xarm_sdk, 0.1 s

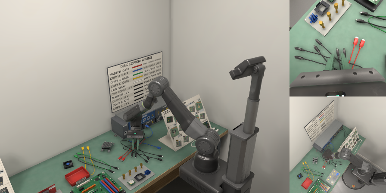R 522 189 61, -29 30 -91, 73 69 -1, 21. Base. Camera -664 1061 1189, 69 -57 -44, -65 -76 -4
arm.set_servo_cartesian([522.3, 189.2, 60.8, -179.6, -25.0, 133.1])
arm.set_gripper_position(161)
base.move(0.0, 0.0, 0.0)

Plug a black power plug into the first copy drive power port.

arm.set_servo_cartesian([518.7, 192.8, 49.3, -180.0, -23.5, 135.3])
base.move(0.2, 0.0, 0.0)
